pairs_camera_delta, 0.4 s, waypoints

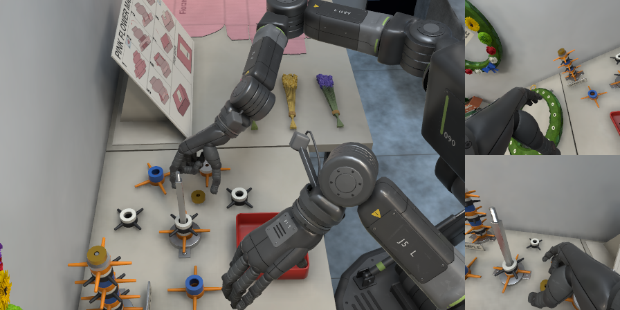R -81 64 1198, -8 96 28, -98 -13 14, 46, tips 15 5 124, 15 88 126, 6 44 74, -10 40 66, -21 39 59. L 50 179 849, 1 70 72, 93 -28 25, 96, tips 15 12 123, 21 -106 124, 4 -106 125, -13 -107 122, -28 -104 102. Camera 973, -1 -70 -72

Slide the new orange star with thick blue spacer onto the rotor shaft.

R: position x=-94 y=-45 z=+67 rotation rx=+0.0 ry=+4.6 rz=+4.9 grip=-1 thumb thumb_x=+0 thumb_y=+1 thumb_z=+0 index index_x=+0 index_y=+0 index_z=+0 middle middle_x=+0 middle_y=+0 middle_z=-1 ring ring_x=+0 ring_y=+0 ring_z=-1 little little_x=-1 little_y=+0 little_z=+0 | L: position x=-1 y=+0 z=+0
